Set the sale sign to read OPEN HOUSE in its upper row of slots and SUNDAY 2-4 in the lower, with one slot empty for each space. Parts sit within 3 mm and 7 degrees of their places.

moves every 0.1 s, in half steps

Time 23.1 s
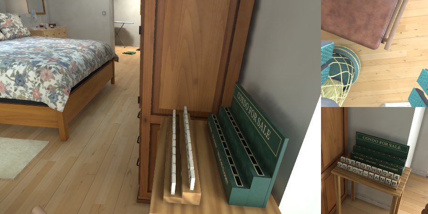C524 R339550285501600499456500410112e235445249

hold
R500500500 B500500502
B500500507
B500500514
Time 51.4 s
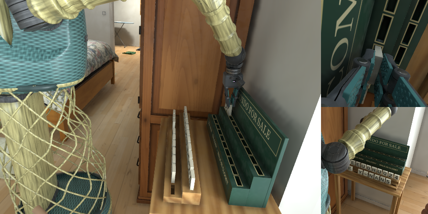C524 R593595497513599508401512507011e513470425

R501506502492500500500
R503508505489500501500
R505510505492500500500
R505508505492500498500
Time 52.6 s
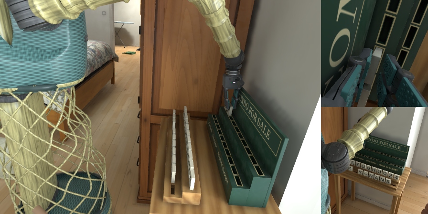C524 R594598499512599499401512506020e515471434

hold
hold
R498482501
R492464500
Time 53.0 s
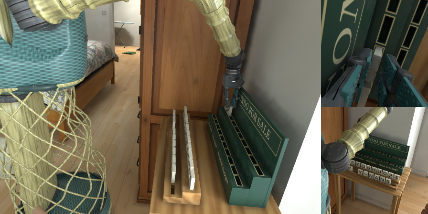C524 R593596499512599499401512506020e514470433

R471466500
R446482500499500502510
R423504500501500504500e487466488
R406522501502500509500
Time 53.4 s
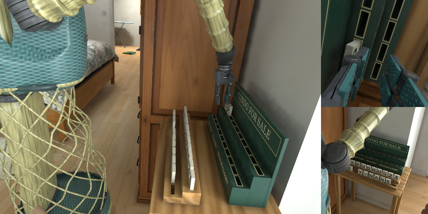C524 R580594499510599500401510506030e511463430

R399530499501500511500
R399532499499500510500
R399530499499500510500
R400530502501500511500e496490499
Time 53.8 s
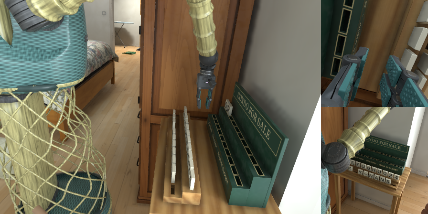C524 R557601498503600500400503506030e510459428

R413534501500500508500
R427534501
R446530502
R464524503501500502500
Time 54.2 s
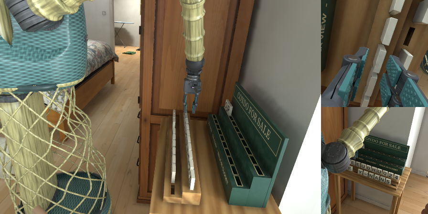C524 R543608499501600500400501506030e510458430

R483514502
hold
hold
R500520500
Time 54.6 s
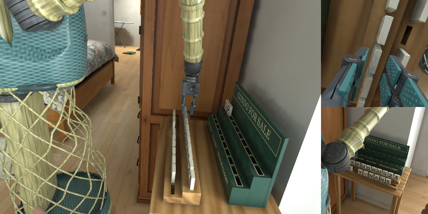C524 R542609499500600500400500506030e510459430

R498540499498500499492
R498540499
R501526502
hold
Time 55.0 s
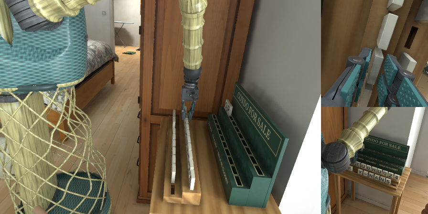C524 R542617499500600500400500506022e512464433

hold
R500498500500500500487
hold
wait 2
R500498500500500500497
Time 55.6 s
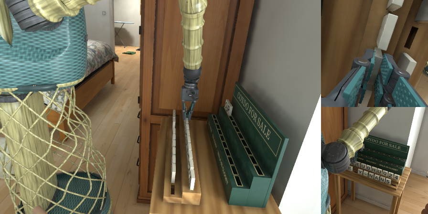C524 R542617499500600500400500506012e513464433

R500482500500500500505
R502460501
R506440500e482462481
R517428498e479458478
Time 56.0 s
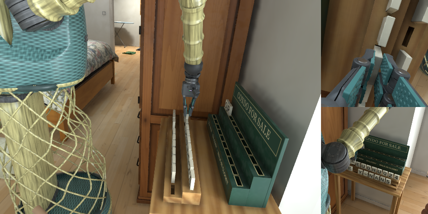C524 R543609499500600500400500506012e510459431

R535424493502500499500e478466467
R552430483503500497500e479474457
R569450469504500493500
R581466460505502491500
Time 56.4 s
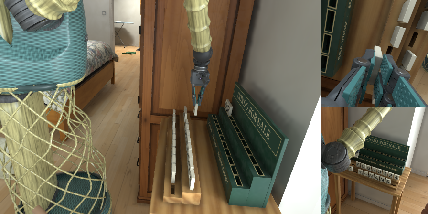C524 R554594495503600502400503506011e506453422

R584478459506502491500
R586482459506500491500
R591488465505500491500
R590494473505500491500e507528489
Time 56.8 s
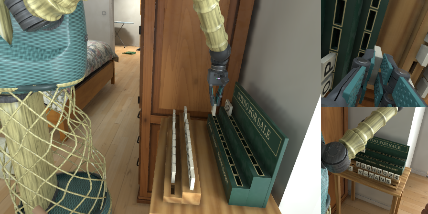C524 R573590486509599506401508506011e505459413

R583504485504500493500
R574508495502500494500
R554510498
R537506500
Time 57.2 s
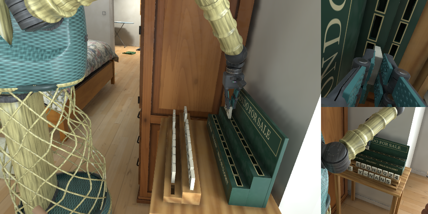C524 R589592483512599508401511507011e508466414

R518502503
hold
R499500502
hold
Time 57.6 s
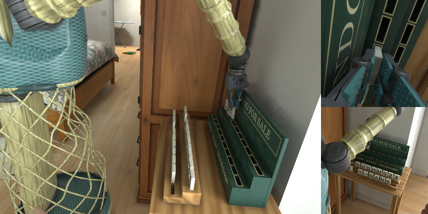C524 R592592483513599508401512507011e509468415

hold
R499504502
R499508504
R498510506
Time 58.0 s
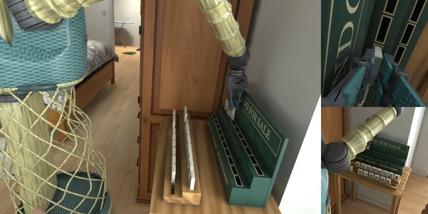C524 R592593483512599508401512507011e509468415

R499508504
R500506500
R501504498
R501504498498500499500
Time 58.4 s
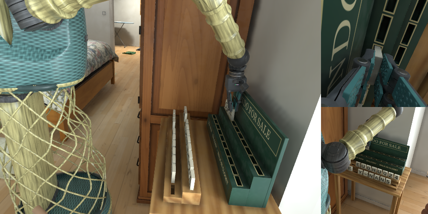C524 R592595484512599508401512507011e510469415

R501504502494500498500
R503506505492500500500
R505506505490500499500
R505508505492500500500
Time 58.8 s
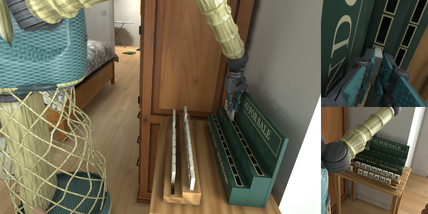C524 R592596484512599502401512506012e511469420

R503508505494500498500
R503510503496500499510
R501506502496500499508
R499504502
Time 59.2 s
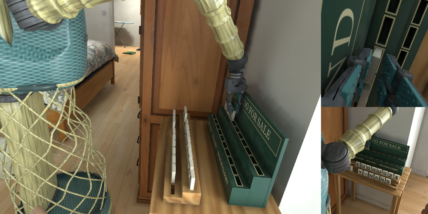C524 R593598485512599499401512506020e512470424

R499502502
hold
hold
hold
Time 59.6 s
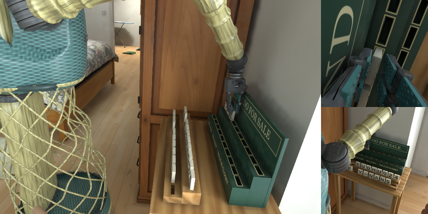C524 R593598485512599498401512506020e512470424

hold
R498480501
R492464498
R478464484e483464479
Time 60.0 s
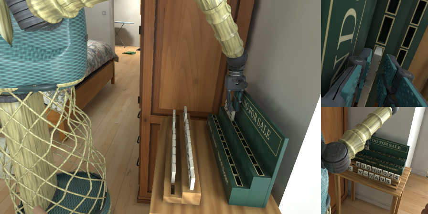C524 R592594485512599498401512506020e511467423

R461476467502500501510e476462465
R446494446501500502500e473472447
R434512430501500504500
R429518427500500506500
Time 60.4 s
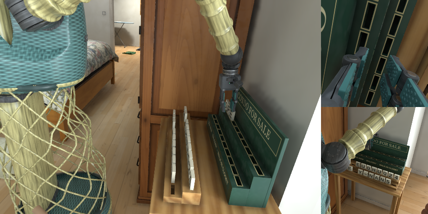C524 R581593474511599499401511506030e505460412

R427520426
R426518428500500506500
R427520426
R429520425498500506500e464490442
